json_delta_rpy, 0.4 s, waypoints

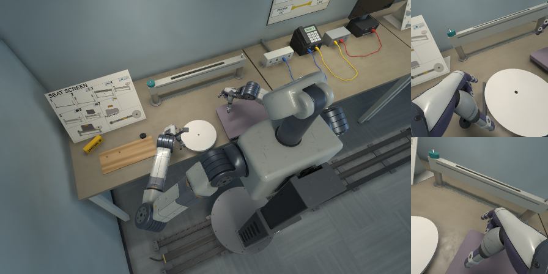R 530 -50 899, -1 35 -94, 100 0 -1, 72, tips 15 -12 123, 15 105 124, 6 43 74, -10 40 66, -22 39 59. L 448 249 863, 1 -39 -92, -100 -1 0, 72, tips 15 12 123, 15 -105 124, 6 -44 74, -10 -41 66, -21 -39 60. Base. Camera -175 379 1962, 45 -20 -87, -40 -92 1

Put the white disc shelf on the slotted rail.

{"right": {"position": {"x": -86.4, "y": 86.4, "z": -43.0}, "rotation": {"roll": 0.8, "pitch": -0.4, "yaw": -0.7}, "grip": 0.74, "thumb": {"thumb_x": 0.0, "thumb_y": 0.2, "thumb_z": 0.6}, "index": {"index_x": -0.1, "index_y": 0.2, "index_z": 0.5}, "middle": {"middle_x": 0.0, "middle_y": 0.0, "middle_z": -0.1}, "ring": {"ring_x": -0.1, "ring_y": 0.7, "ring_z": -0.4}, "little": {"little_x": 0.2, "little_y": 0.0, "little_z": 0.1}}, "left": {"position": {"x": -3.8, "y": -0.1, "z": -9.2}, "rotation": {"roll": 0.4, "pitch": 0.0, "yaw": -0.7}, "thumb": {"thumb_x": 0.0, "thumb_y": 0.1, "thumb_z": 0.0}, "index": {"index_x": 0.1, "index_y": 0.7, "index_z": 0.5}, "middle": {"middle_x": 0.0, "middle_y": 0.0, "middle_z": 0.1}, "ring": {"ring_x": -0.1, "ring_y": -0.2, "ring_z": -0.1}, "little": {"little_x": 0.5, "little_y": 0.2, "little_z": -0.5}}, "base": {"forward": 0.0, "left": 0.1, "turn_left": 0.0}}
